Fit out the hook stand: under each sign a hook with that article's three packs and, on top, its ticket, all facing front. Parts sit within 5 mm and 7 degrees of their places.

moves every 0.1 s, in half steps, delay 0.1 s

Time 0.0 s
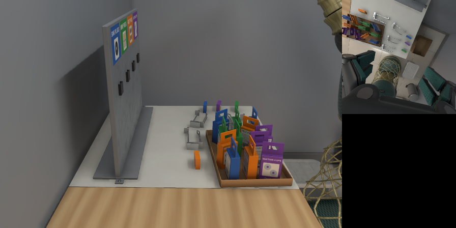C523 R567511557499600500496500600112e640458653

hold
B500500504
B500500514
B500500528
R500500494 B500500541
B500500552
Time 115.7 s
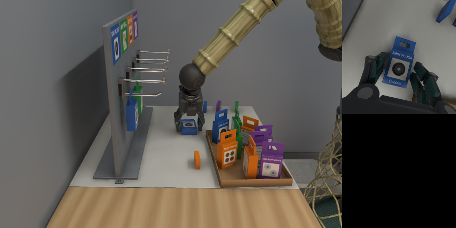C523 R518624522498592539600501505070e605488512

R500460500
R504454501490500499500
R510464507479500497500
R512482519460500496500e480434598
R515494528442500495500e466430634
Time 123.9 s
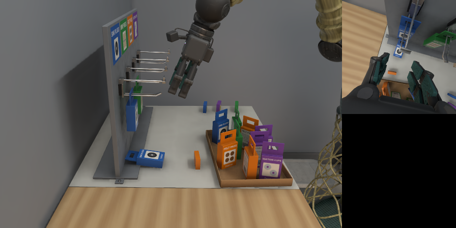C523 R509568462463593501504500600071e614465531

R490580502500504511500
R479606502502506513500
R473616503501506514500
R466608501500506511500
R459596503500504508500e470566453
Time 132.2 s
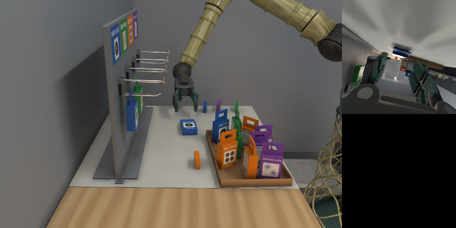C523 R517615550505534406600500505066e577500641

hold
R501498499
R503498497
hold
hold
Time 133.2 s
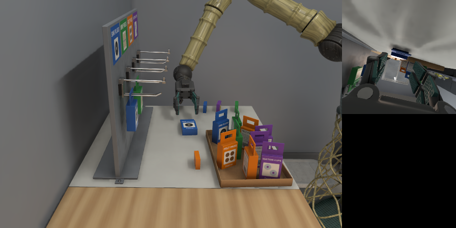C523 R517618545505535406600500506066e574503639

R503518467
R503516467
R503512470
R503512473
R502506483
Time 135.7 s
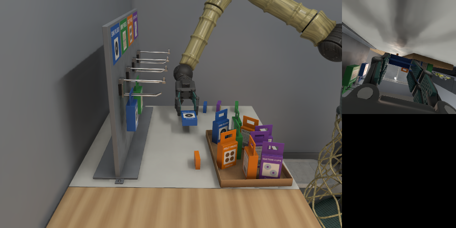C523 R518607536505535406600500505055e577495635

R528382469516482501500e556392443
R545398449527474503500e554404441
R558414434537464507500e550422446
R562424424543458512500e543432436
R558434420545454517500e536442422
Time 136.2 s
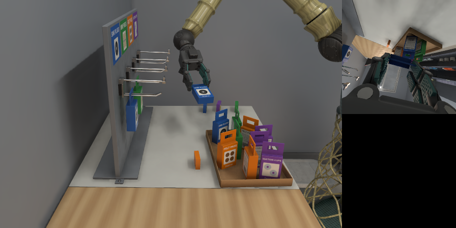C523 R530581522525559423595500531055e591471620

R552440414543452521500e529450410
R543448415542454525500e526458398
R529458418541454529500e533458375
R519466417538454532500
R509474416534454534500
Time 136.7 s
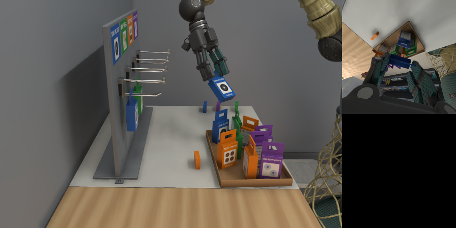C523 R539568500530590467572501569055e600458588

R501480416531454537500
R490490420527454541500
R481496417523454543500
R471504416519454545500
R460510417515454546500
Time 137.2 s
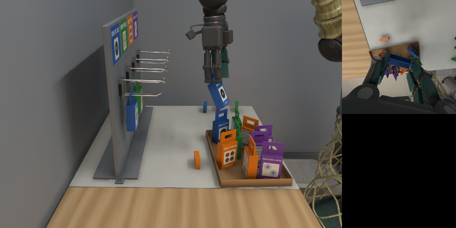C523 R535565477500600500535500594055e614456551

R452516423510456545500
R445518430506460544500
R437514450503472532500
R435508473499484518500
R443504491498492509500
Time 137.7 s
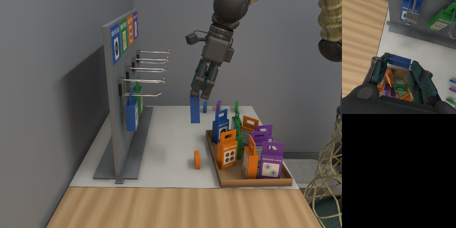C523 R520569461468595502504499600055e617462533

R462502503
R480500504497500503500
hold
hold
hold
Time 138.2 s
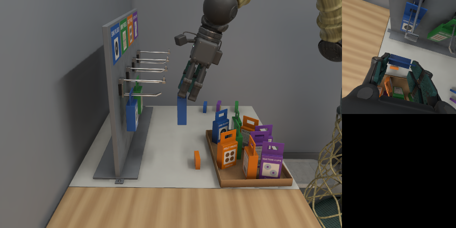C523 R514569461466594501503501600055e615464533

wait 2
R487498502500498503500
R475498504502498504500
R473500505502498504500
R478500504502496504500
R489498503500498503500
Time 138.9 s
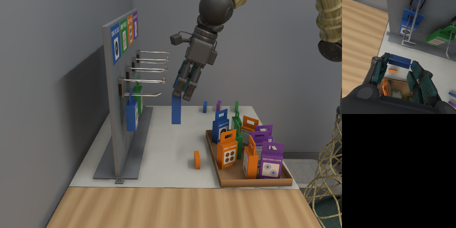C523 R510569462463593501502500600055e613465532

hold
hold
hold
hold
R487506499500500497500
R474512498503502494500
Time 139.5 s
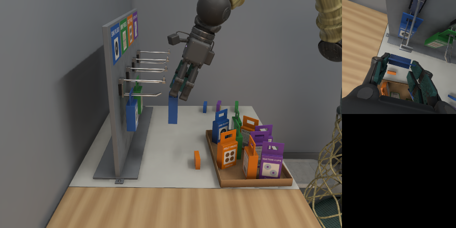C523 R509569462463593501501500600055e611466532

R470514497501502496500
R474512498
R480504501
R479502499
R473506500
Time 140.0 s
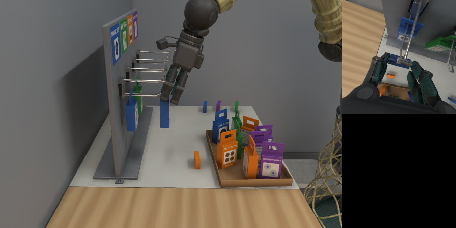C523 R501572462465594501502499600055e605471532

R470508500
R463506502
R456502500
R450500501
R455500502
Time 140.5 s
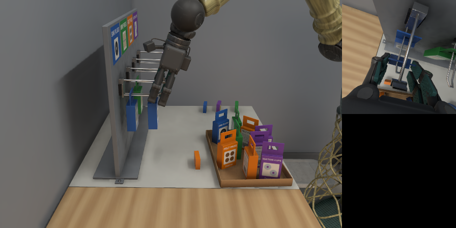C523 R492573462465594501502499600055e599477531

R472502501
R487504499
hold
hold
hold
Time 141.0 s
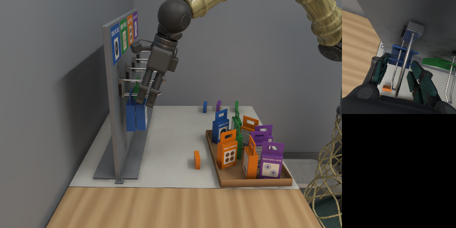C523 R485574462465594501502499600055e595481531

R500500500500500500507
hold
hold
hold
hold
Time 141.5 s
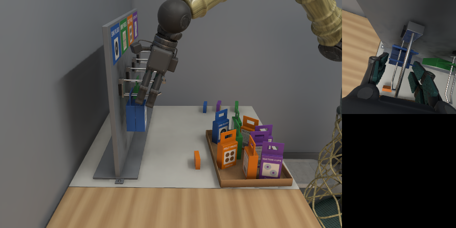C523 R485574462465594501502499600062e595482531

hold
R520496499
R544492500500498500500
R575488501500486500500
R601492503500470497500
R614502509501448496500e527434574
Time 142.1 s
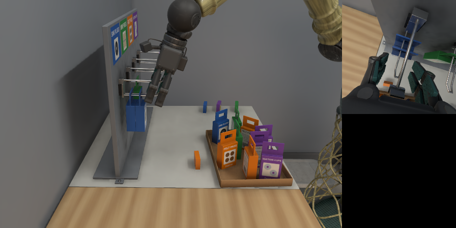C523 R497573462465594499494499600062e603471535

R614514515501430496500e504444602
R613520517500422494500e485460614
R615520516501420493500e471478617
R615520516503418494500e461494616
R615520516503418494500e455508611
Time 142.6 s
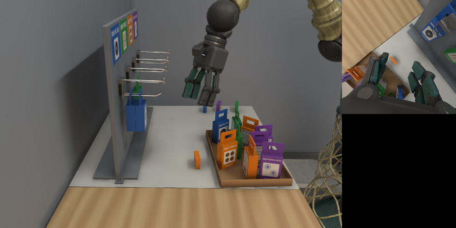C523 R529577465476595480433499574062e601461564

R617520518503418494500e450520601
R615520516504418496500e447530590
R610518517504422496500e448536574
R600518516504430496500e453538557
R581520512503442497500e461536540
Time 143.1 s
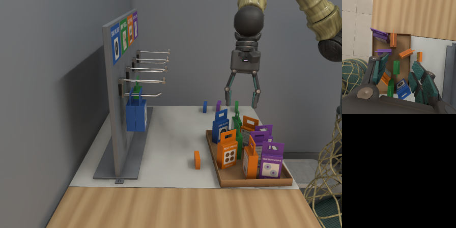C523 R560583470497596473400499509062e590467585

R563522509503454497500e468530523
R538524505501472499500e476524508
R517524502501488499500
R504514501
hold
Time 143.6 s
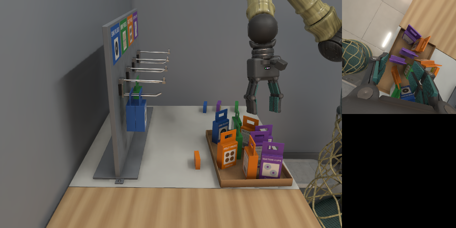C523 R572589471505597475402500479062e586471588

hold
hold
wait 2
R500512500
R500526503
R500534503
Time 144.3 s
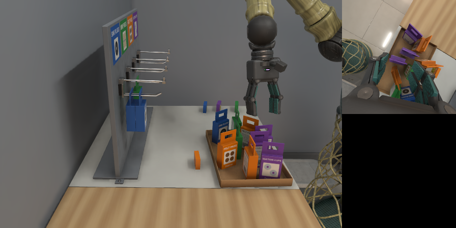C523 R572590472505597475402500480062e585472587

R501536501
R501534501499500501500
R501534501
R501532501
R501526499
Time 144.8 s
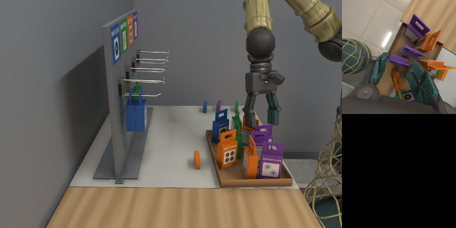C523 R572600472505596474402500480062e583474583

R501514499
hold
hold
R500500500500500500491
R500500500
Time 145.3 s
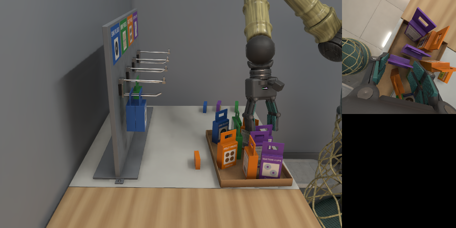C523 R572603472505596474402500480061e582475581

hold
hold
hold
hold
R500478500
R500454500e507492525
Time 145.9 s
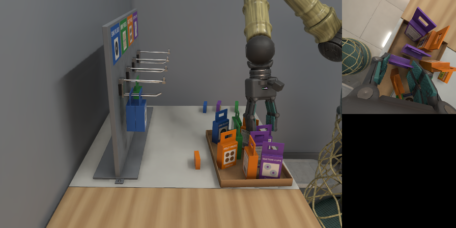C523 R572601472505596474402500480055e583474582

R501420499e513482539
R500398500e522474544
R500382500e529470546
R499384504500502500500e529472546
R488402519500512500500e532472545
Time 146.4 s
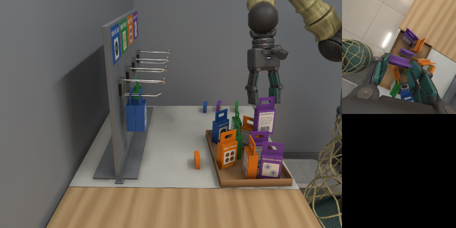C523 R572574473505596474402499480055e589468594

R473426541501526499500e536470549
R457458567501542499500e542470555
R444484587500554500500e548468557
R439498599500560500500e553466552
R438504603501562501500e557464542
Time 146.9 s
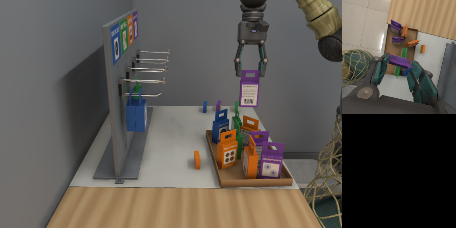C523 R560564492495596474402501521055e602459610

R436506605501564501500e558464529
R435506603503564500500e557466517
R435504603503564500500e554468506
R436504605503564503500e552468496
R436504605503564503500e549468485
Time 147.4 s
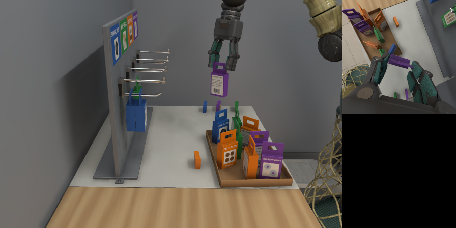C523 R542565521481596481432501573055e616451615

R436504605503564500500e541472476
R435506603501564501500e534476469
R435506603501564501500e525480464
R436504596503560500500e512488460
R436502585504552501500e498494460
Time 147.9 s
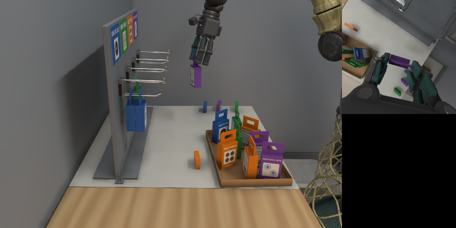C523 R525566549475597494485502599055e623446609

R435504559504536501500
R438502535501522501500
R451502515
R468500503501502501500
R484500499
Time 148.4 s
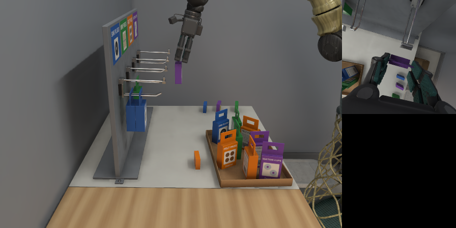C523 R511567559475597500504501600055e617448605

hold
hold
hold
hold
R487506499503496503500
R475512501504494504500
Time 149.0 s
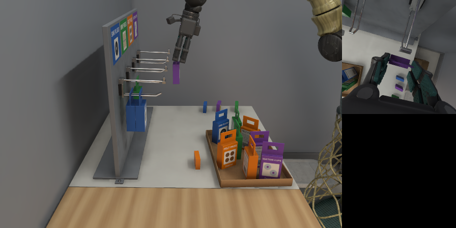C523 R510567559474597501503500600055e615449604

R470514500503496503500
R476510500
R479504499
R479500499
R474504498
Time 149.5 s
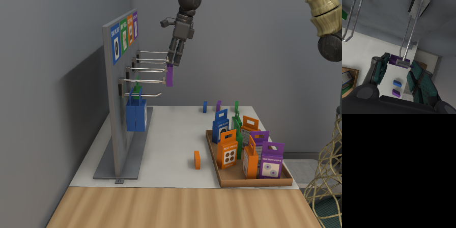C523 R503570559473596502501498600055e610452602

R469508498
R459506500e469522504
R453504501
R449500502
R449498499
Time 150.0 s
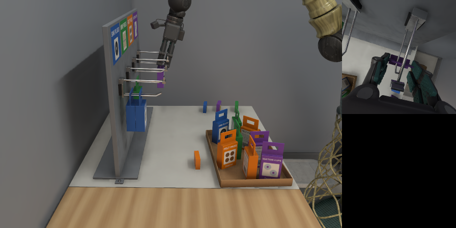C523 R492571559473596502501498600055e601458602

R450496498
R453498498
R467500500
R486504501
hold
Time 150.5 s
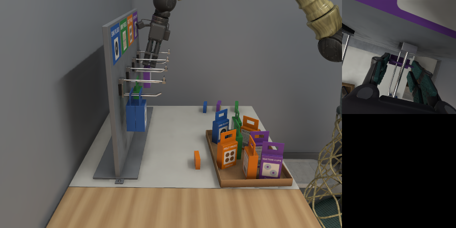C523 R480571560473596502501498600055e595463601

hold
hold
R500500500
R500500500
R500500500
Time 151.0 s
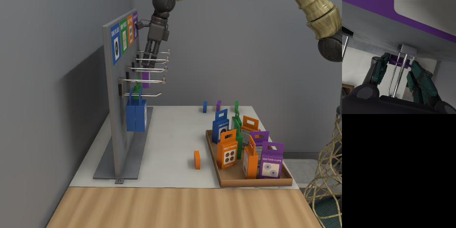C523 R480571560472596502501498600055e595463601

hold
hold
R501500499500500500507
hold
hold
hold
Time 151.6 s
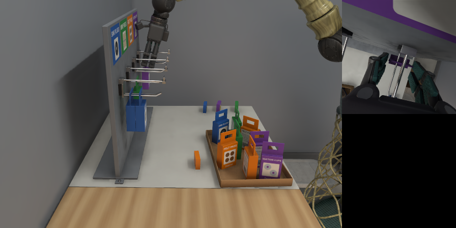C523 R480572559472596502501498600062e594463601

hold
hold
hold
hold
R503496500
hold
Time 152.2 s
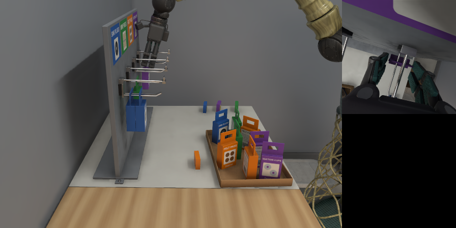C523 R480571560472596502501498600062e595463601

R501498499
hold
hold
R521496501
R545490498
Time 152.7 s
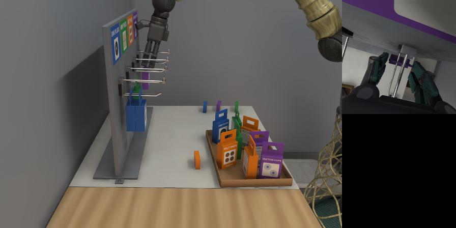C523 R481572560473596502501498600062e596462601

R576480497e553460513
R600474494e571450517
R615474497
R617476494501498499500
R615482478501494499500
